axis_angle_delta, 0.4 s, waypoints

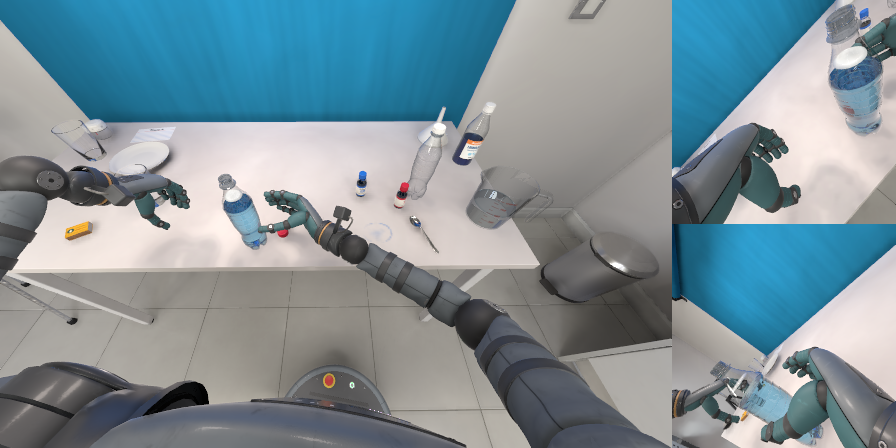R 437 227 129, -21 98 0, 98 21 0, 86, tips 15 -4 124, 21 97 126, 4 97 125, -12 98 122, -28 98 106. L 400 443 123, 0 0 -100, -100 9 0, 48, tips 15 -15 124, 21 -78 125, 4 -78 125, -12 -79 122, -27 -81 109. Camera 127 15 530, 60 9 -80, 16 -99 0

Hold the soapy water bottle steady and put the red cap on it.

right position: -1.0 4.9 -0.1; rotation: -0.75 -0.08 -0.65 0.2; gripper: 7.2; thumb: 0.0 0.6 0.0; index: 0.0 -0.5 0.0; middle: 0.0 -0.7 0.0; ring: 0.0 -0.6 0.0; little: 0.0 -0.2 0.0
left position: -0.1 0.0 0.0; rotation: 0.00 -0.24 0.97 0.6; gripper: 4.7; thumb: 0.0 0.0 0.0; index: 0.0 0.0 0.0; middle: 0.0 0.0 0.0; ring: 0.0 0.0 0.0; little: 0.0 0.0 0.0
